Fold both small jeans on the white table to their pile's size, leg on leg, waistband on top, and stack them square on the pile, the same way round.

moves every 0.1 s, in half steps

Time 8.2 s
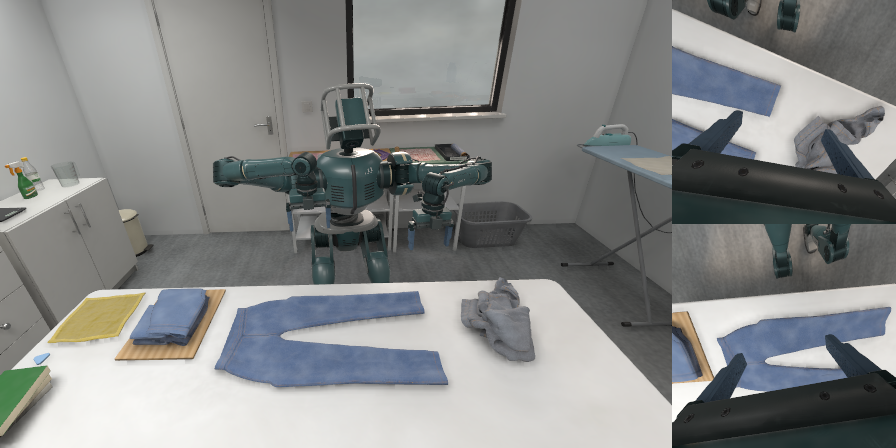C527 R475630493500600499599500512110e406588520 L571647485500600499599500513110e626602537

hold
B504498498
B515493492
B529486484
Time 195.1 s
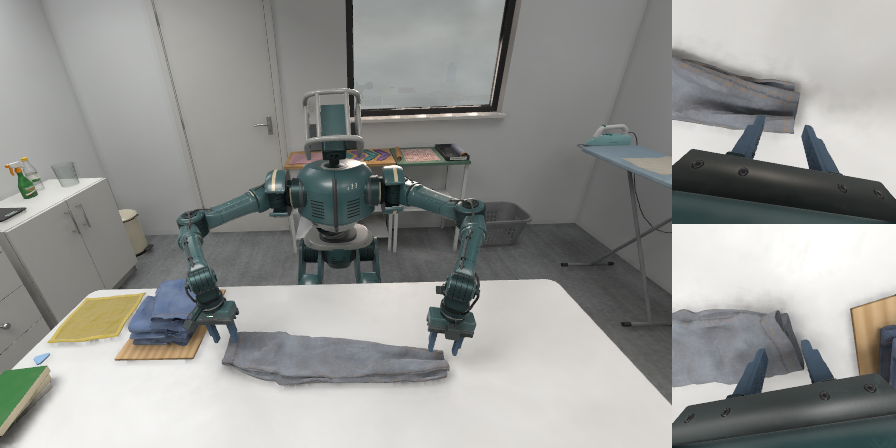C527 R414685426510600500401510512047e378624495 L565685411491600501599509487052e600616479

R497528505498482499500e497502505 L501524502502480501500
R497526503499482498500e499506502 L502524501501480502500
R499516502499488498500e500502500 L499518502501486502500
Re500502500
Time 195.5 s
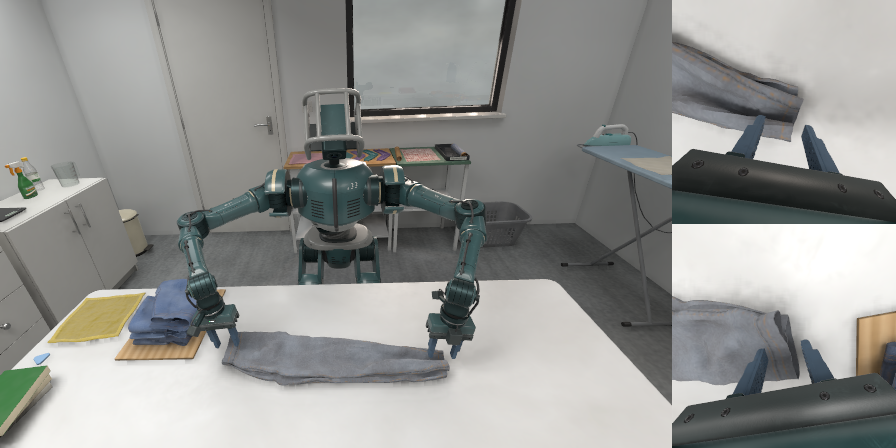C527 R414689427511599500401511501047e378625496 L565689411489599500599511499052e600616479

L500500500
hold
R500502500 L500502500
R499512502 L499512502
R501524504500500500503 L497526503499500502503
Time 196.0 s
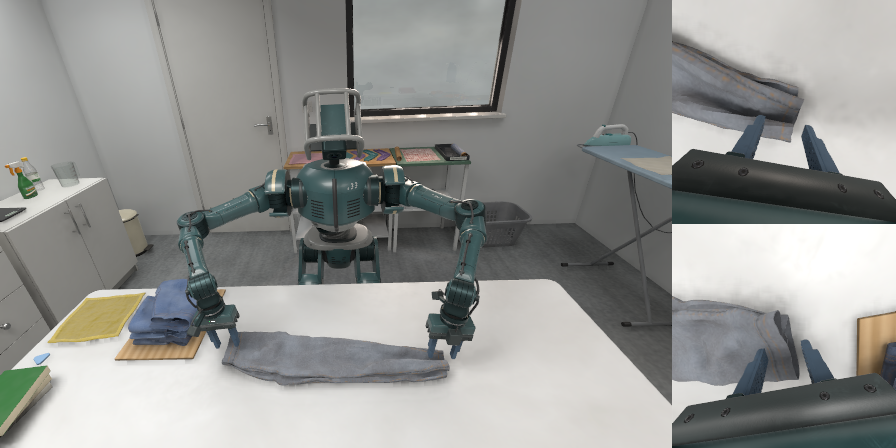C527 R413690427511599500401511501047e378625496 L565690411489599500599511499052e600617479

R502532507 L497532505501500504500
R503534505501500498500 L497532505500500506503
R501532504 L497532505
R501530504499500498500 L497532505499500504500
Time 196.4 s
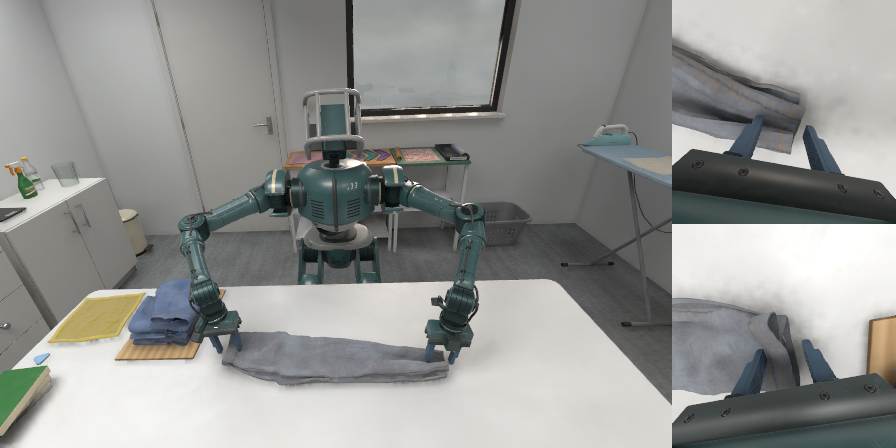C527 R414697428512599500401512501050e378628496 L564697412486599500599514499056e600621479

R501522504 L498522501
R501512502 L499512502
R502508501 L500508500
hold
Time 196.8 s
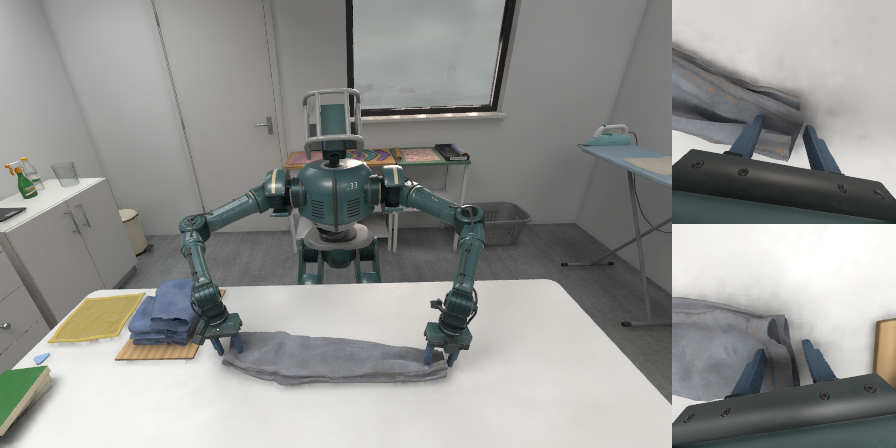C527 R414699429512599499401512501050e378629497 L564699413485599500599515499056e600622479

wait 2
L500506500501500502500
R502506501502500499495 L500506500501500502495
R504506501 L496506499
R506506500500500500495 L494506500
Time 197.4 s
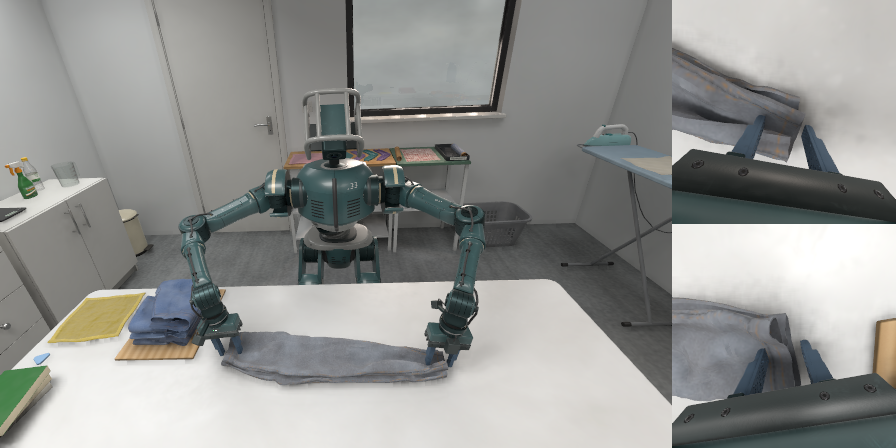C527 R414699429512599500401512502045e378629496 L564699413485599500599515499051e600622479

R508506500 L487506501499502502495
R506506500500500500495 L485504500
R508506500 L487504501501500502495
R506506502502500501495 L487504501
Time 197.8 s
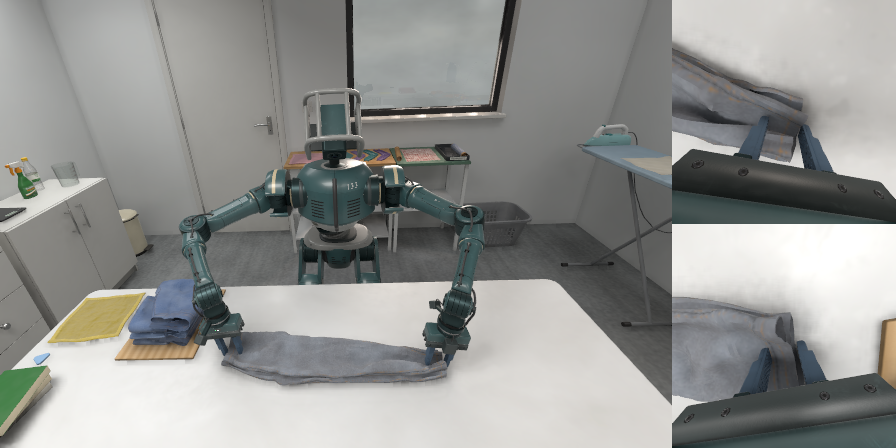C527 R415699428512599499401512502036e378629496 L563699413485599500599515499042e600622479

R508506502 L488504499502500501495
R506506502502500501495 L488504499
R506506502 L488504499499500502495
R506506502500500500495 L490504499
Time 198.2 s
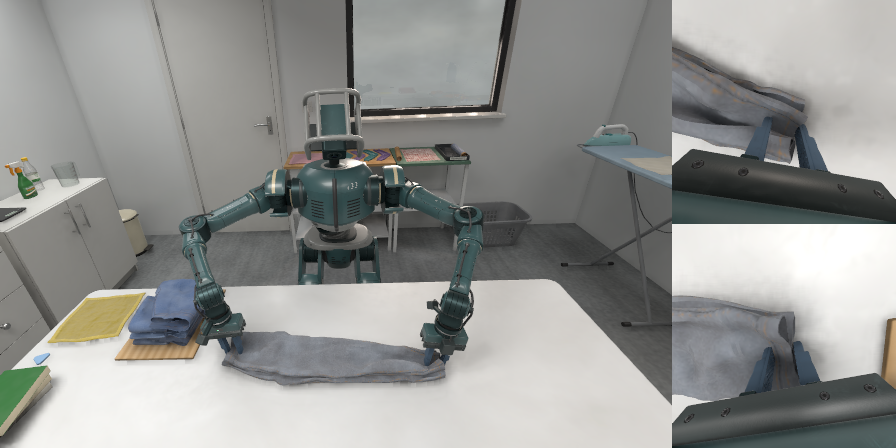C527 R417699428512599500401512502027e379629496 L561699413485599500599515499033e599622478

R508506500 L490504499499502502495
R506508500502500501495 L490504499500502500500
R508506500 L492504500500500500495
R506506502502500501495 L494504500
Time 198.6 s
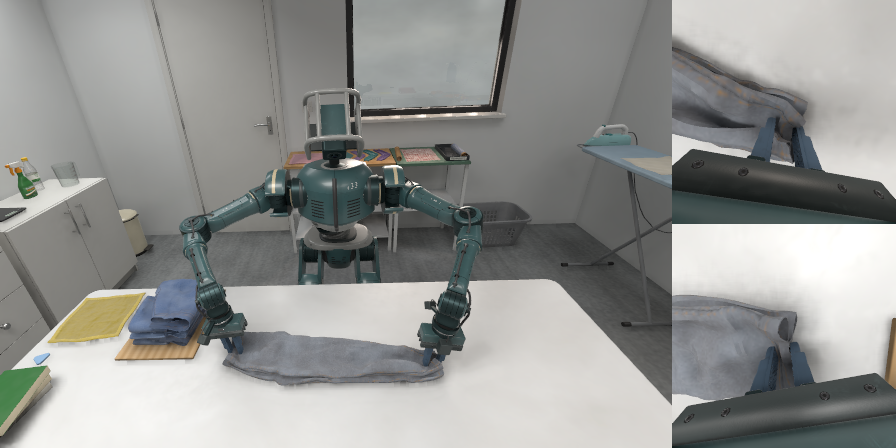C527 R418699428512599500401512502019e379629495 L559699413484599500599516498024e598622478

L498506501501500498495
R504508501500498500495
L502508501502500499495
R501508502502500501496
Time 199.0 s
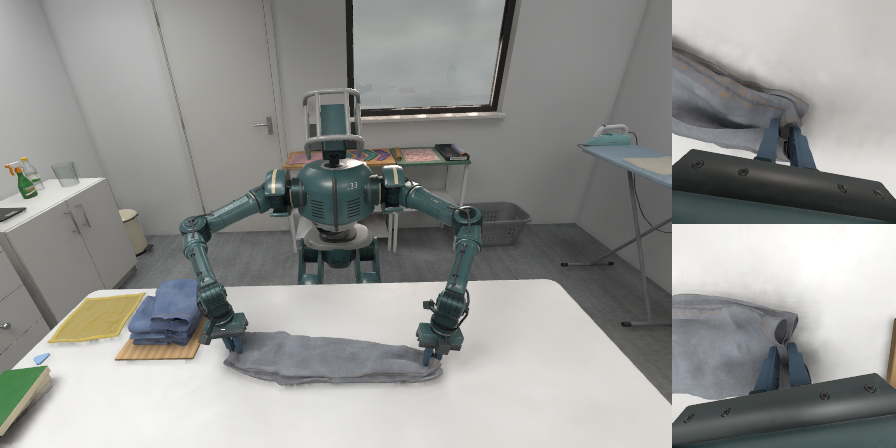C527 R418699428513599499401513501013e379629495 L558699413484599500599516498015e598622478

L502508501500500500495
hold
L504508501501500498496
hold
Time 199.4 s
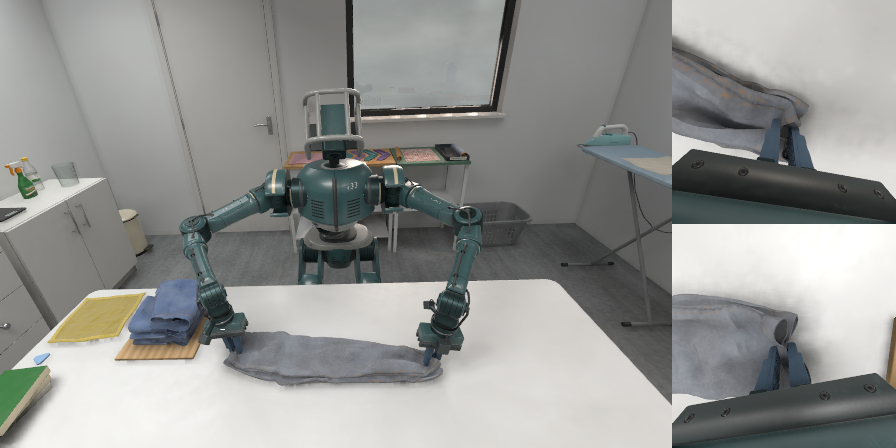C527 R418699428512599499401512502012e379629495 L558699413484599499599516498011e598622478

hold
hold
L502508501502498499497
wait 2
L502506501
L502494501
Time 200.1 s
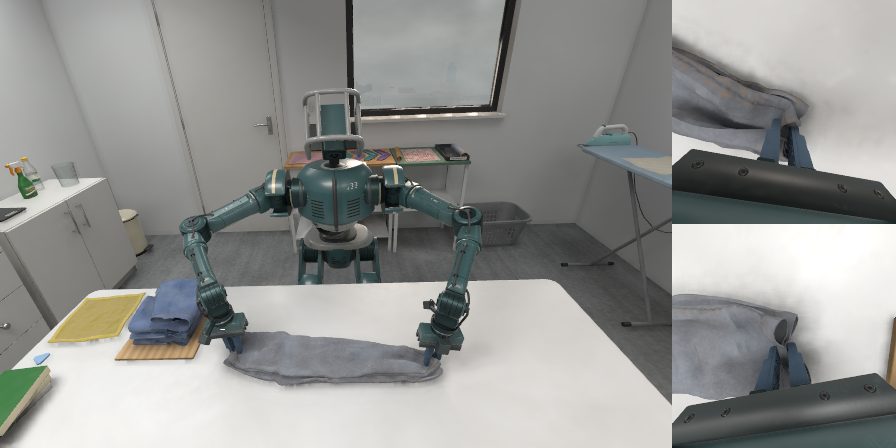C527 R418699428512599499401512502012e379629495 L558699413484599500599516499011e598622478

L500480500
L496470499502500499497
L494462498503500497500
L490458497502500494500
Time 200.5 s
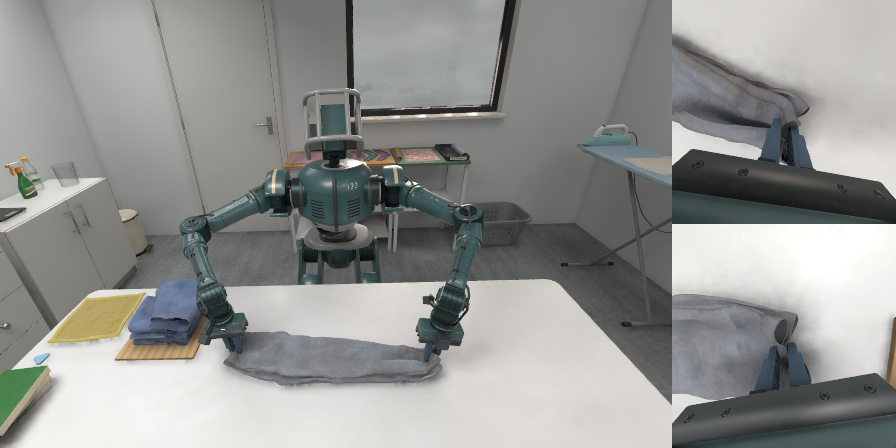C527 R418699428512599500401512502012e379629495 L558694413485599501599515499010e598620478

L488456499500500492500
L482456499501500490500
L478454498501500490500
L471454498501500490500e480468490
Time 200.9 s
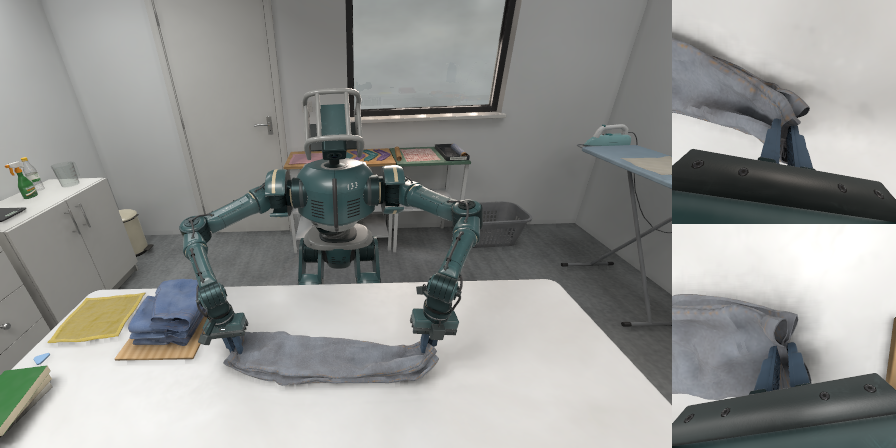C527 R418699428512599500401512502012e379629495 L554684413492600502600508499010e596615476

L469456500498500491500e478468488
L461460500500500492500
L457462499501500490500
L447464498501500490500
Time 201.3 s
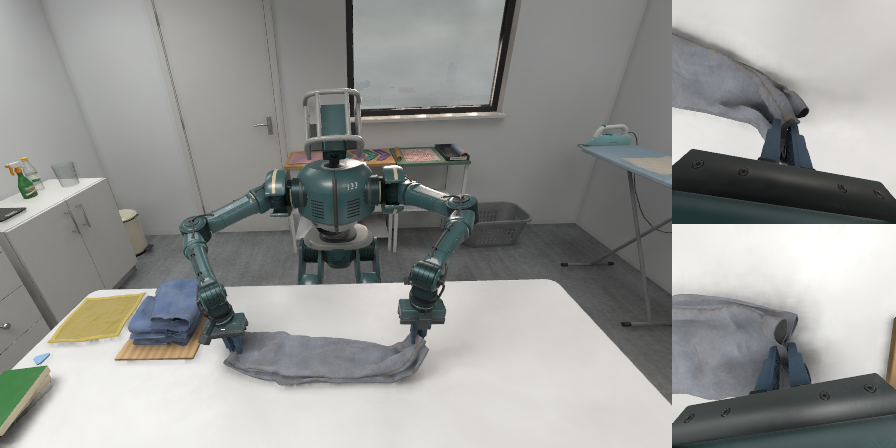C527 R418699428512599500401512502012e379630495 L546676413498600501600502499010e590609473

L442466499499500489500
L436474499501500490500
L430482500500500492500
L426492499500500492500e435490480
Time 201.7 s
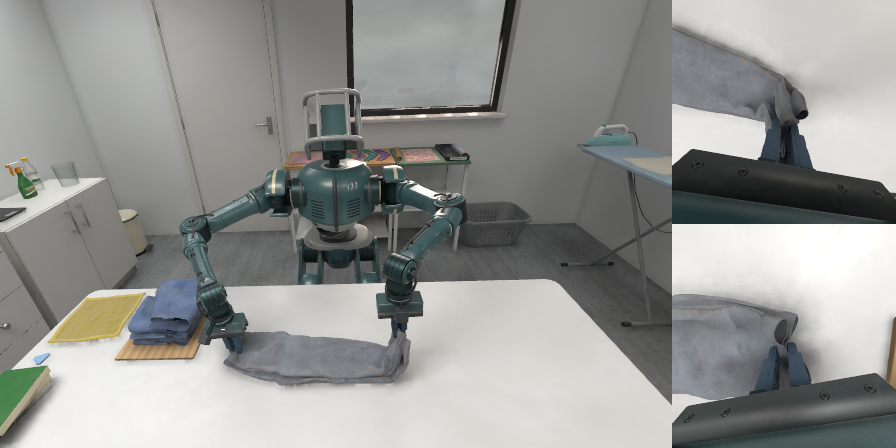C527 R418699428512599500401512502012e379630495 L533670413505600501600495499010e579606469

L423498500500500492500e430488483
L423502500500500492500
L421506499500500494500
L423514500498500493500
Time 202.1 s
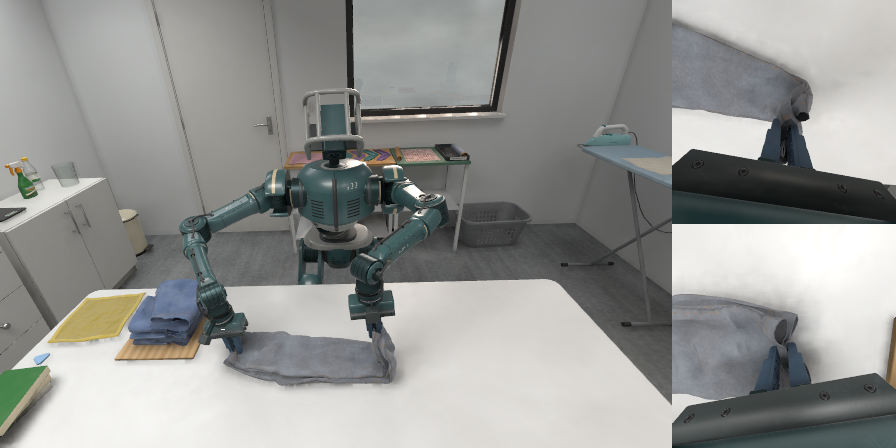C527 R418699428512599500401512502012e379629495 L517670413511599501599489499010e564606465

L425520501498500493500
L432528500500500494500
L438534498500502494500
L445534497500502494500
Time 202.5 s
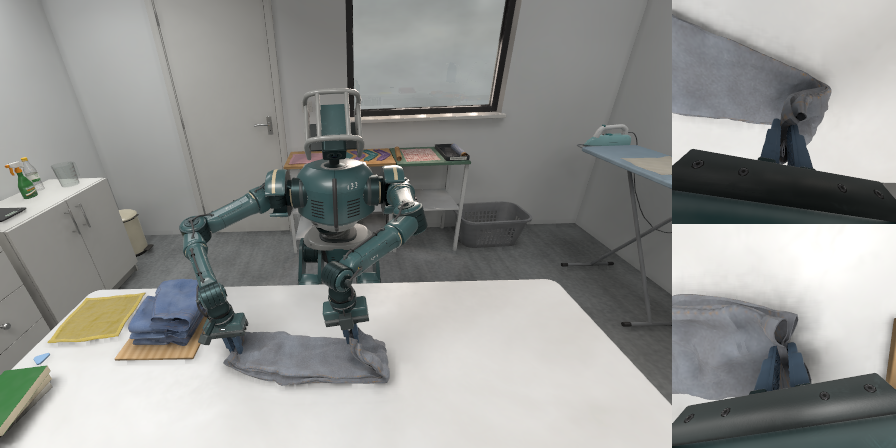C527 R418699428512599500401512502012e379629495 L503675413516599501599484499010e548610464

L452532500
L461532500499500498500
L465534499499500498500
L471534500501500496500
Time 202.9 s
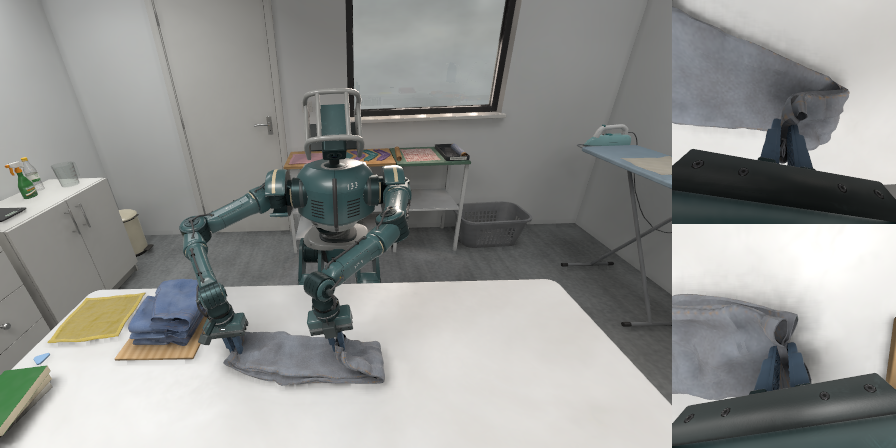C527 R418699428512599500401512502012e379629495 L494682413518598501598482498010e537616466

L477532500
L488520499
L496508499498500499500
hold
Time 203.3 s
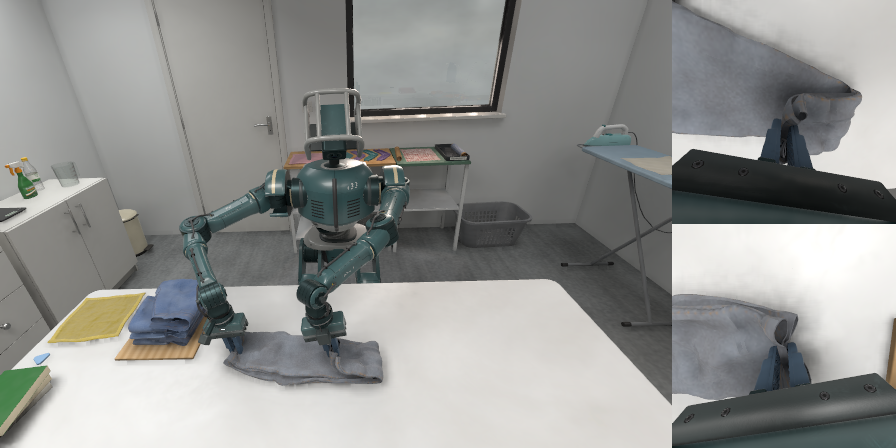C527 R418699428512599500401512502012e379629495 L491686414520598501598480498010e531620467

hold
hold
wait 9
L496512499501500502500
L492520498501500504504
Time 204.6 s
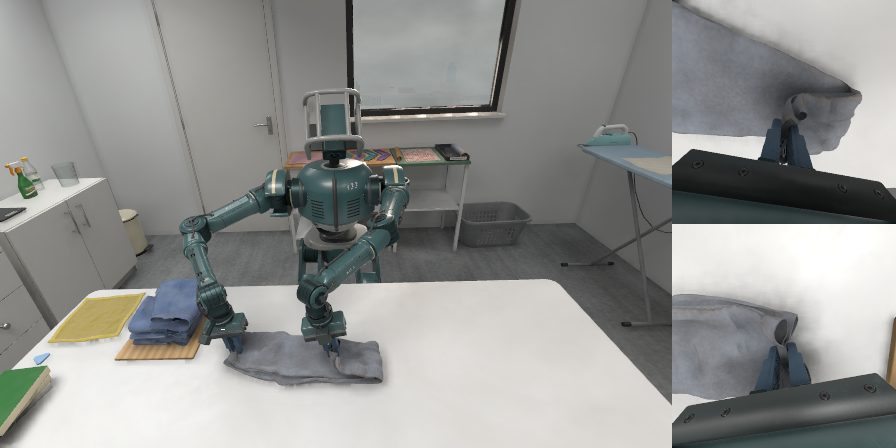C527 R418699428512599500401512502012e379629495 L491687413519598501598481499010e531620467

L488518499500500506500
L487508501500500506508
L485504500500500508500
L486502498500500508512
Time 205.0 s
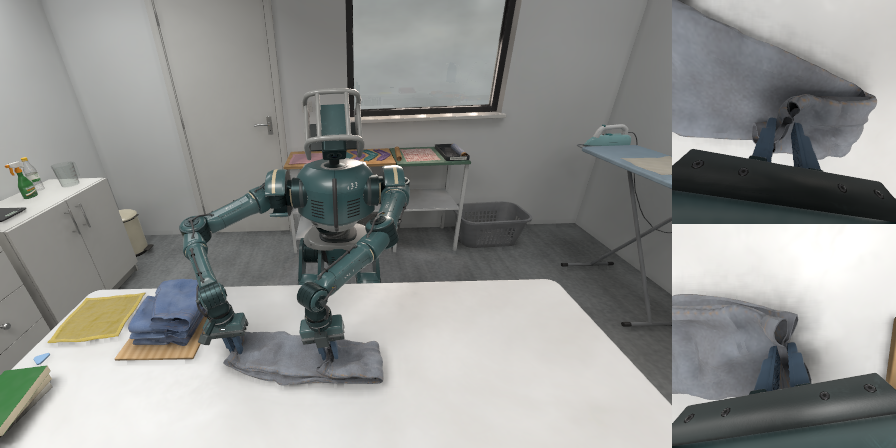C527 R418699428512599500401512502012e379629495 L488689414514599501599486498022e531622467

L486502498500500508500
L484502500500500508514
L482502499500500508500e498496501
L482502499500500508500
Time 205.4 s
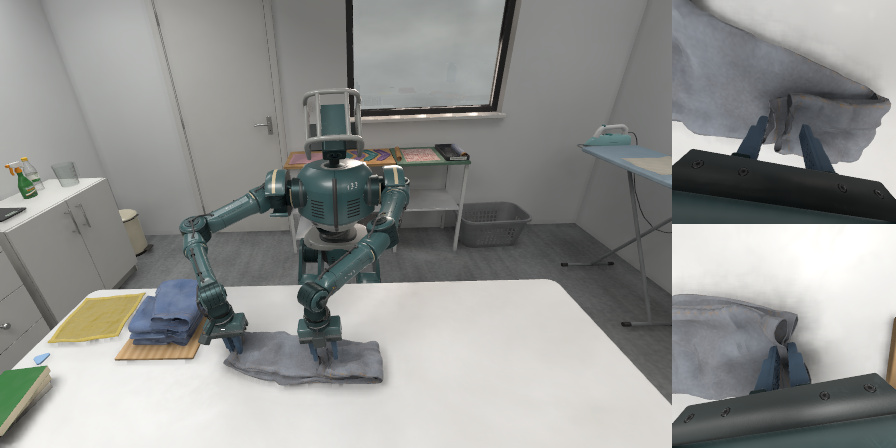C527 R418699428512599500401512502012e379630495 L485690413508600501600492499045e531622467

L477502500501500511500
L473502501501500513500
L469502500500500515500
L467502499500500515500
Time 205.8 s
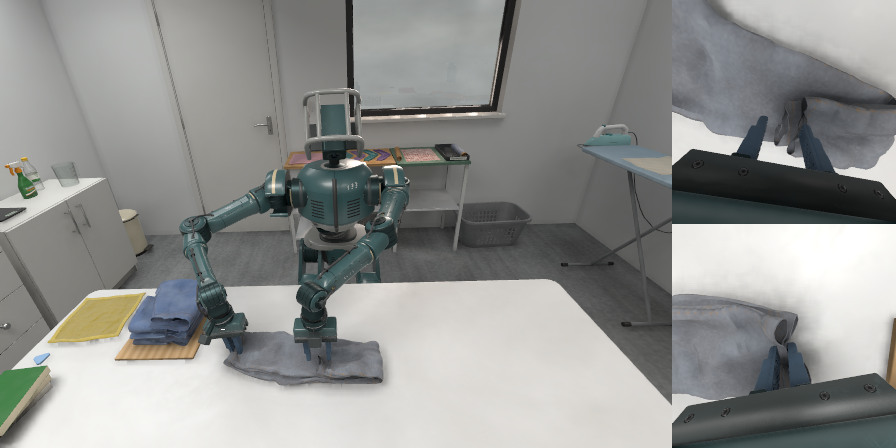C527 R418699428512599500401512502012e379630495 L480690414500600501600500499045e530622468

L471504498500498515500
L480500499500498515500
L494484500499500510500
L506462502500500506503
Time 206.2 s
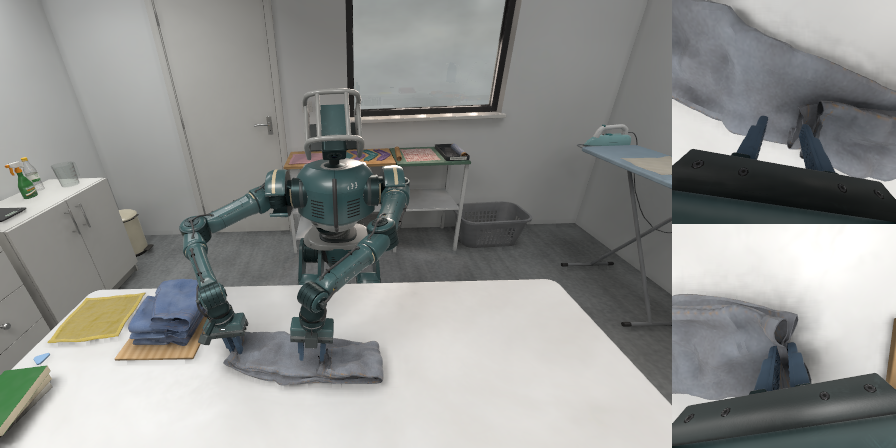C527 R418699428512599500401512502012e379630495 L476689414490600501600510499045e532623467

L518436503
L526422503501500504505e553444489
L532426504e554448492
L534440505501500502506e552460498
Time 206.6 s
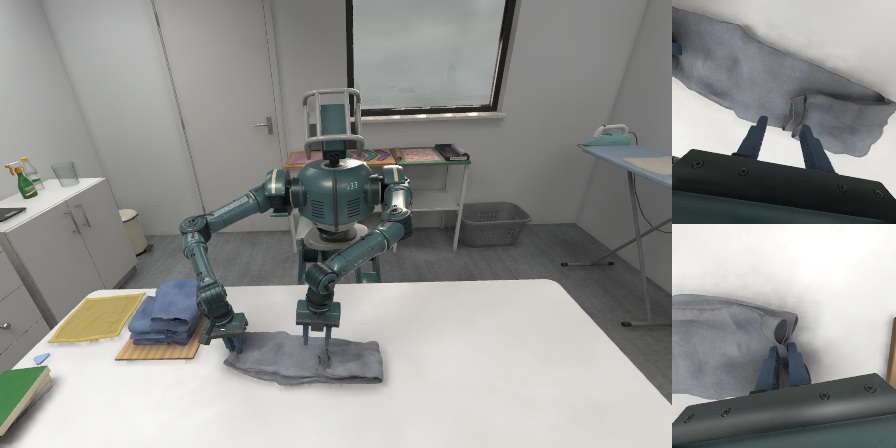C527 R418699428512599500401512502012e379629495 L480674414488599501599512499045e543613465

L536462506501500504500
L538478504500500506504
L540488505500500506500
L545490504500500506500
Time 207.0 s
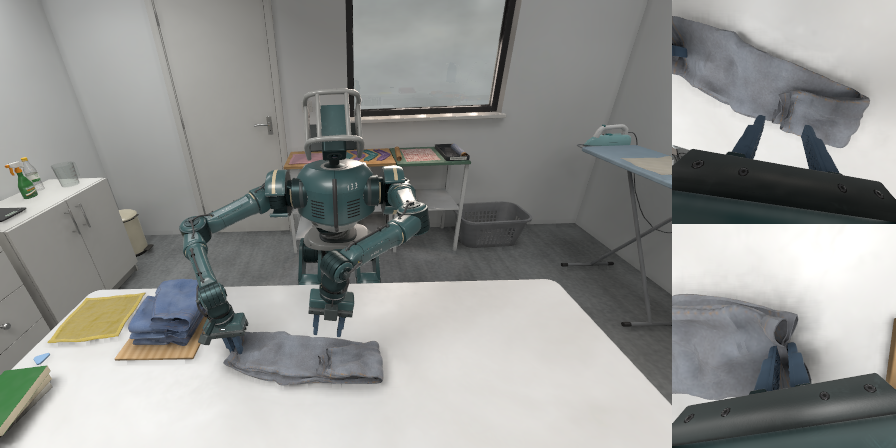C527 R418699428512599500401512502012e379630495 L488668415484599501599516499052e554609464

L549490503500500506500
L553492504502500507503
L557492505502500507500
L559494504500500506500
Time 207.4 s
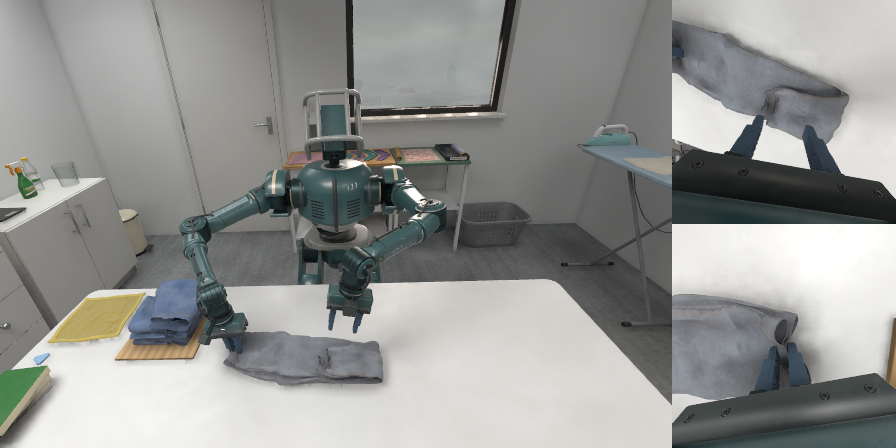C527 R418699428512599500401512502012e379630495 L499666416479598501598521499055e568609465

L564494503500500506500e564494515
L567494504501500504500
L574494503501500504500
L576496504500500506503
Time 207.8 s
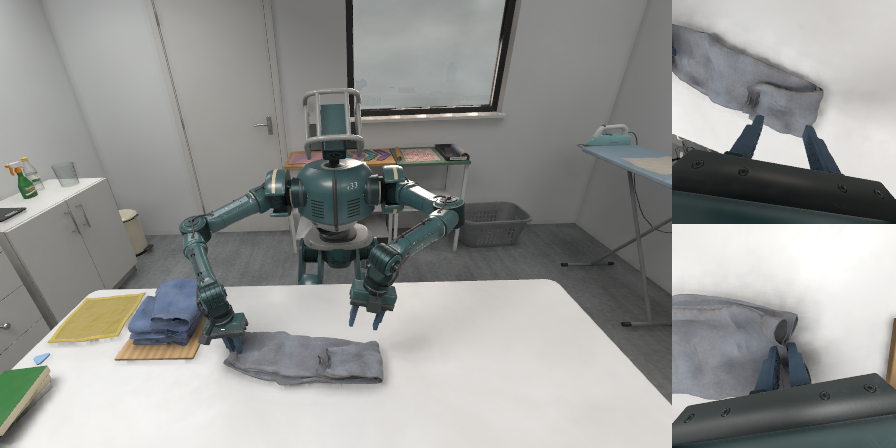C527 R418699428512599500401512502012e379629495 L513665417475597501597525499055e581609469

L578496504502500507500
L582496504502500507500
L586496505500500506500e563504536
L590498504500500506500e558500537
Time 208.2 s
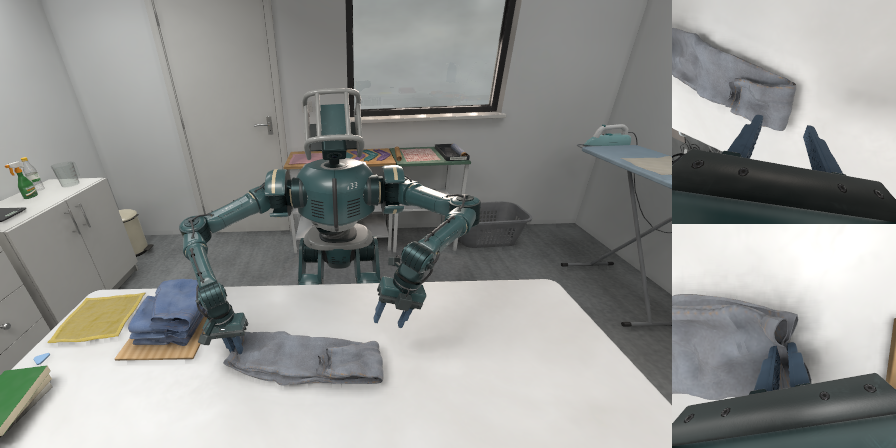C527 R418699428512599500401512502012e379629495 L531664418470595501595530499058e595610476

L593498502500500506500
L590498504500500506503
L559500504
L521500499
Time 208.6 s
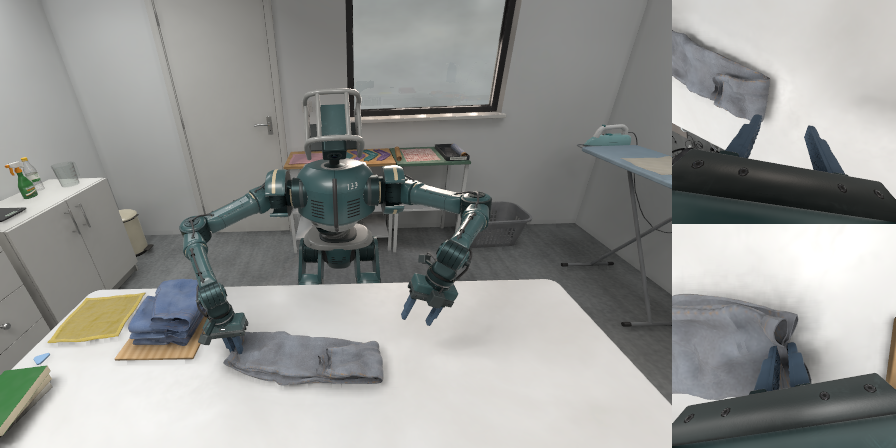C527 R418699428512599500401512502012e379630495 L548663419466594501594534499061e605612483

hold
hold
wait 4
L498502499
hold
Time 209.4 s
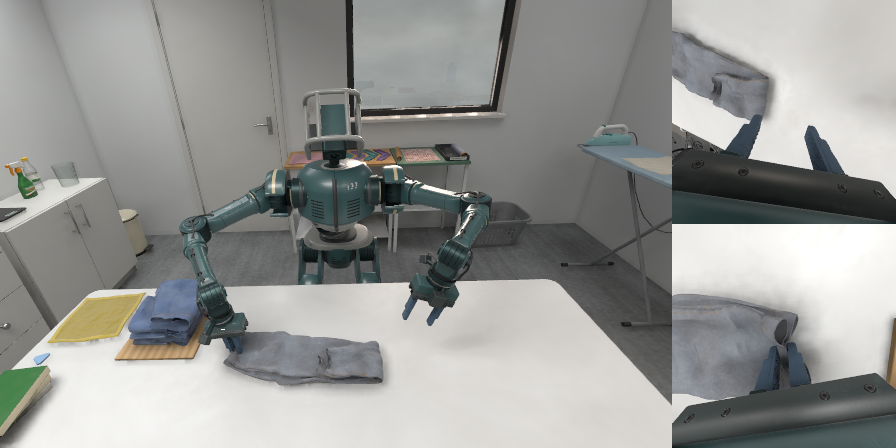C527 R418699428512599500401512502012e379630495 L548663418467594501594533499061e605612483

hold
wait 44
R502494501
R502478501501500502500
R504462501501500504500
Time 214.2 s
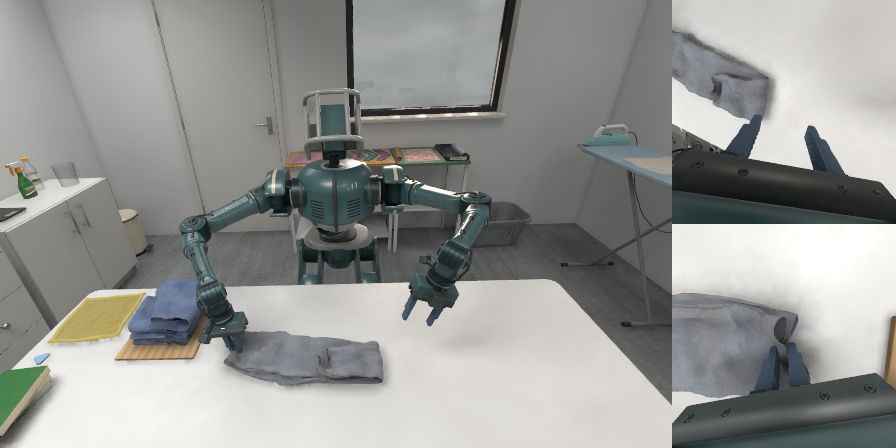C527 R418697428512599500401512502012e379629495 L548663418467594501594533499061e605612483

R508452500501500504505
R515442500501498504500
R521434497501498504500
R530428498500500506500
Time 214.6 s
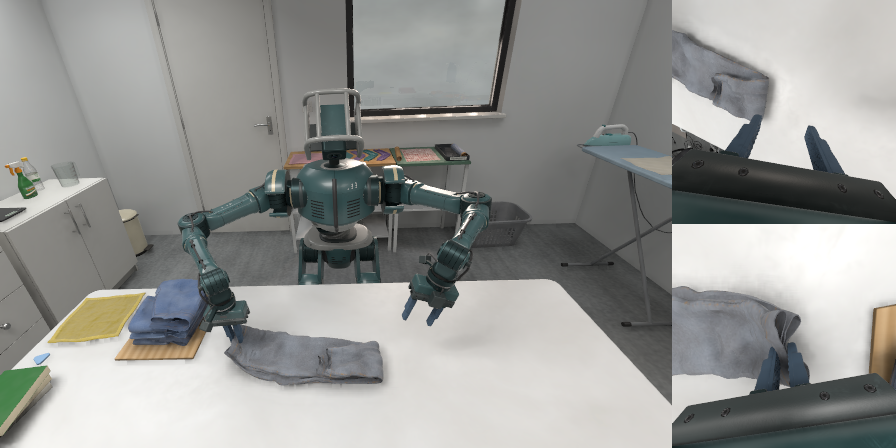C527 R421685428508600500400508501012e380625494 L548663418467594501594533499061e605612483

R535428499500500506500
R544430499500500506500e519468476
R552434500500500506500e524468471
R559438497500500506500e532472467
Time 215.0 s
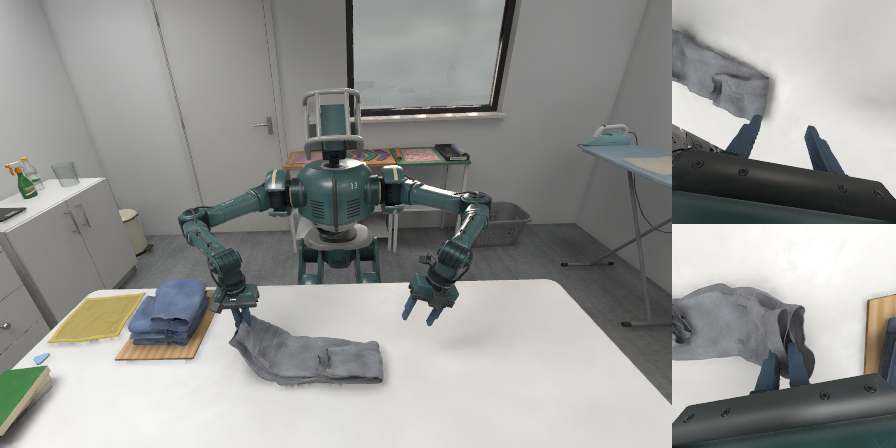C527 R430671428504600500400504501012e383619489 L548663418467594501594533499061e605612483

R565446499501500504500e536474466
R573448499501500504500
R579454499500500506500
R586460496500500506500
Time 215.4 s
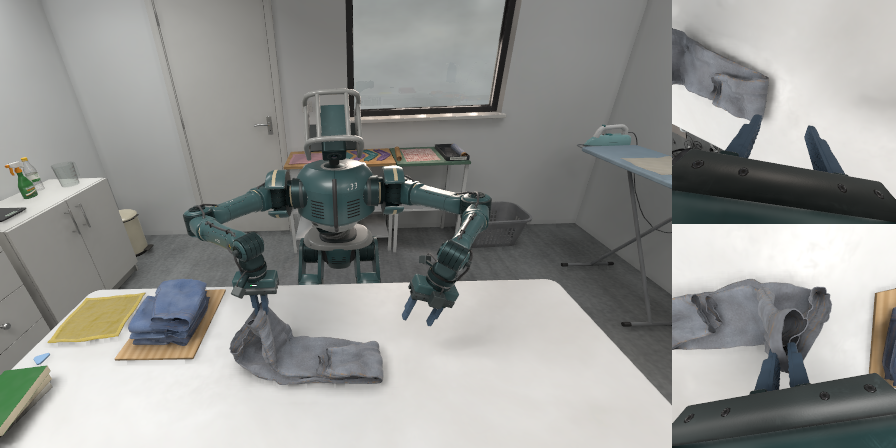C527 R445660428500600500400500501012e393614481 L548663418467594501594533499061e605612483

R590468497500500506500
R594476498500500506500
R596484499500500506500
R596494499500500506500e579484468
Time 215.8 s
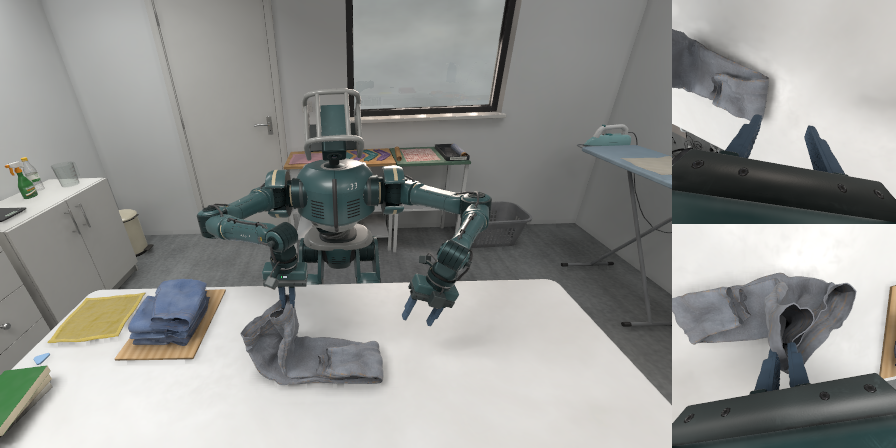C527 R464654427495600501400495501012e408610472 L548663418467594501594533499061e605612483

R596502499
R594512496499500504500
R592520498500500506500
R587528499500500506500
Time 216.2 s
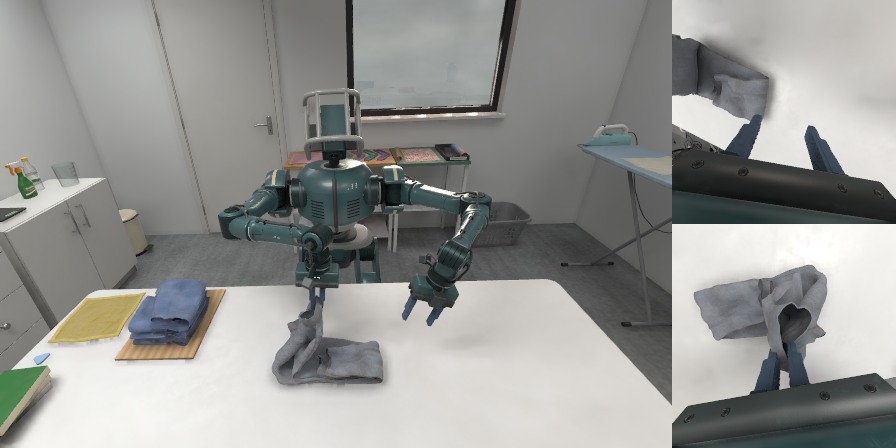C527 R484656427490600501400490502012e426610467 L548663418467594501594533499061e605612483

R585534498498500506500
R579542499498500506500
R573548499500500506500e583518500
R563554498500500506500e573520505
